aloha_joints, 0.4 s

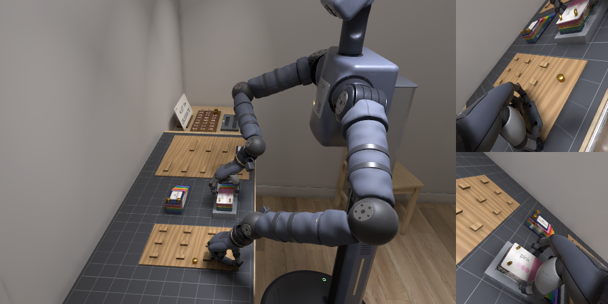R joints 68 12 -110 106 25 -85 110, 431 28 75, 0 0 -100, 100 -3 0, 57, tips 15 11 125, 23 83 126, 6 83 125, -10 41 61, -21 40 54. L joints 13 68 -52 106 44 -27 15, 422 306 18, 0 1 -100, -86 50 0, 33, tips 15 -14 110, 15 -79 110, 6 -44 68, -10 -41 61, -22 -40 55. Torso joints 876. Base. Camera 390 1066 802, 3 -88 -47, -100 -3 0
[0.227, 1.179, -0.910, 1.857, 0.768, -0.479, 0.268, 0.34, 0.015, -0.014, 0.110, 0.015, -0.079, 0.110, 0.006, -0.044, 0.068, -0.010, -0.041, 0.061, -0.022, -0.040, 0.055, 1.185, 0.210, -1.928, 1.845, 0.444, -1.481, 1.925, 0.60, 0.015, 0.011, 0.125, 0.023, 0.083, 0.126, 0.006, 0.083, 0.125, -0.010, 0.041, 0.061, -0.021, 0.040, 0.054, 0.876, 0.000, 0.000, 0.000]

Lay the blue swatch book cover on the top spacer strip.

[0.239, 1.224, -0.894, 1.918, 0.789, -0.512, 0.287, 0.19, 0.015, -0.016, 0.109, 0.016, -0.076, 0.109, 0.006, -0.044, 0.068, -0.010, -0.040, 0.061, -0.021, -0.040, 0.055, 1.230, 0.260, -1.927, 1.927, 0.469, -1.500, 1.932, 0.70, 0.015, 0.006, 0.125, 0.023, 0.087, 0.126, 0.006, 0.088, 0.125, -0.010, 0.041, 0.063, -0.021, 0.040, 0.056, 0.875, 0.000, 0.000, 0.000]
